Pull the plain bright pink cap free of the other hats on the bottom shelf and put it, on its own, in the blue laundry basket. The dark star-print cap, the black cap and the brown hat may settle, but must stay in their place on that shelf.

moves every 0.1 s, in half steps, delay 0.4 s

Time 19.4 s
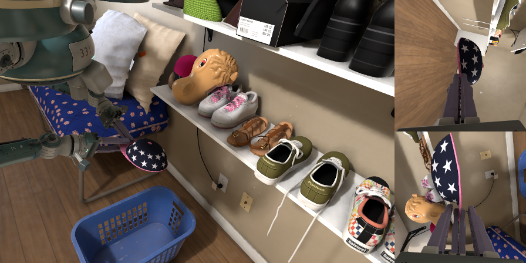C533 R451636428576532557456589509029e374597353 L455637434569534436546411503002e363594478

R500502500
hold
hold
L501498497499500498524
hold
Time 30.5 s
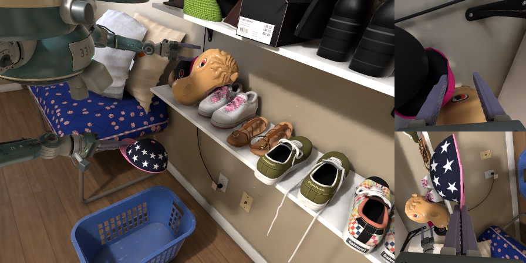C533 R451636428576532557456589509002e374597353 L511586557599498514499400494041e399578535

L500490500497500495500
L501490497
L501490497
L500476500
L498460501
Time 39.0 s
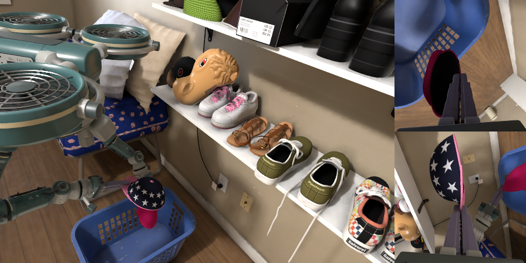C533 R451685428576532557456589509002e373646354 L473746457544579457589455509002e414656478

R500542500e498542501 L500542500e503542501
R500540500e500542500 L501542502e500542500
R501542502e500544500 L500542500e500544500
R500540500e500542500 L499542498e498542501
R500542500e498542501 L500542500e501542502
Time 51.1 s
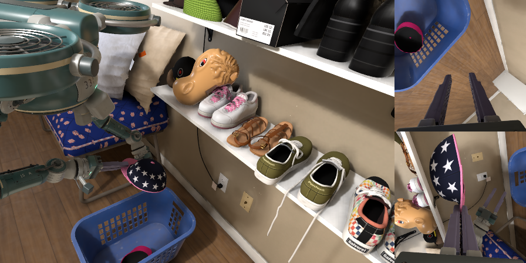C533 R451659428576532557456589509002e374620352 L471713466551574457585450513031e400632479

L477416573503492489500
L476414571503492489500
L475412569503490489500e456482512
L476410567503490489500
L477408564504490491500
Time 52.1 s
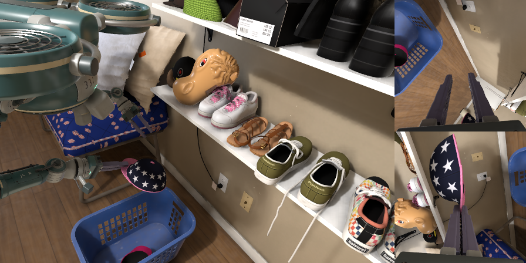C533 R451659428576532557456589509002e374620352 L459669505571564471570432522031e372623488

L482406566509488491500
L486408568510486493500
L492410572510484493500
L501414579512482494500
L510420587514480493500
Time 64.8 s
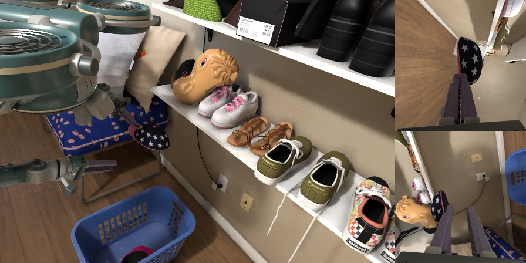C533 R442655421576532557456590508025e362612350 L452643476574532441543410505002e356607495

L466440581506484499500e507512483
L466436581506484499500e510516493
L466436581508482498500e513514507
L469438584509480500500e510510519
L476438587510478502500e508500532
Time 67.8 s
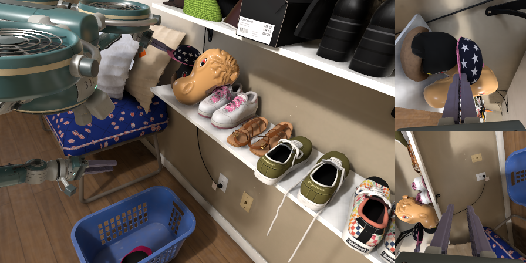C533 R442655421576532557456590508025e362612350 L481589557593537498537407496002e385595535

hold
hold
L500502500
hold
L500502500501500502528
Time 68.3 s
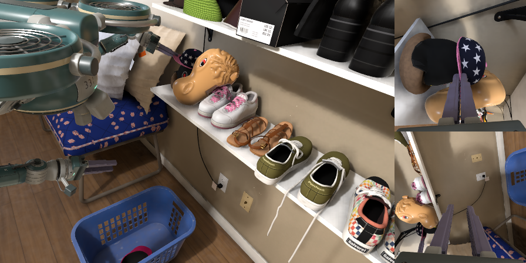C533 R442655421576532557456590508025e362612350 L485595560593536498536407496002e386597534

hold
hold
hold
hold
hold
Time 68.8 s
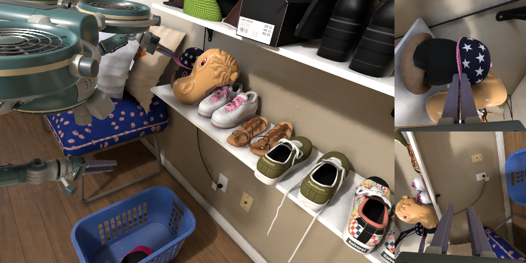C533 R442655421576532557456590508025e362612350 L485596560593536498536407496002e386597534

hold
hold
hold
hold
hold
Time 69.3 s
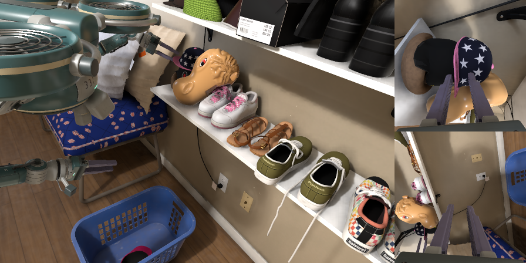C533 R442655421576532557456590508025e362612350 L485596560593537498537407496030e386597534

hold
L482492500
L464486501
L454484499
L453486497500500500530
L435492484
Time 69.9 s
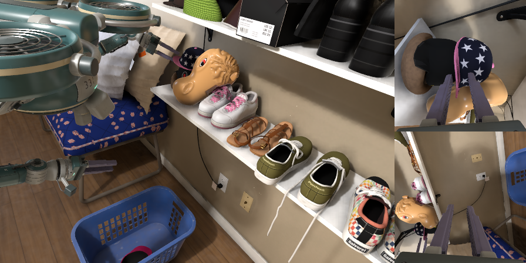C533 R442655421576532557456590508025e362612350 L485596560593537498537407496030e386597534

L414500470
L403506461
L410506461
L444504475
hold
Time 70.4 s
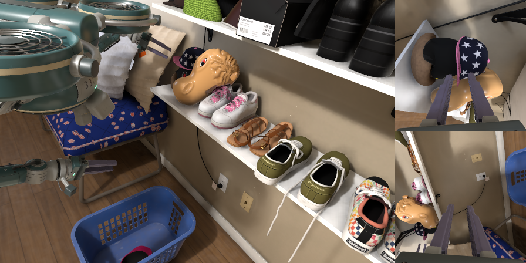C533 R442655421576532557456590508025e362612350 L470592558593537499537407496035e376600528

hold
hold
L500500500
hold
hold
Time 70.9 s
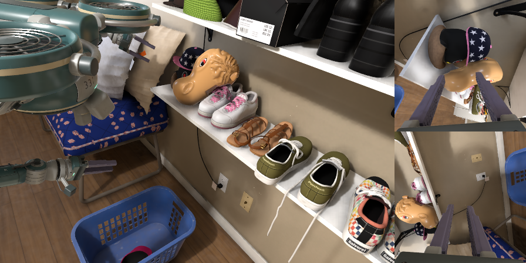C533 R442655421576532557456590508025e362612350 L455593552593537499537407496060e368604520

hold
hold
hold
hold
hold
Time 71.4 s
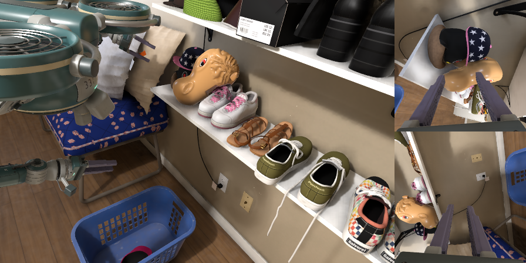C533 R442655421576532557456590508025e362612350 L455593552593537498537407496060e368604520

hold
hold
hold
hold
hold
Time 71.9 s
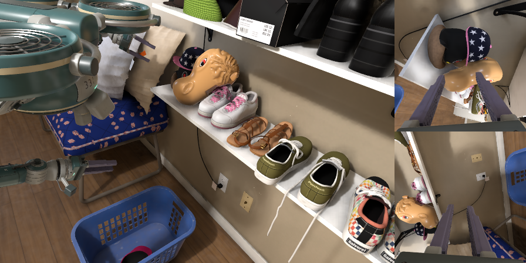C533 R442655421576532557456590508025e362612350 L455593552593537498537407496060e368604520

done
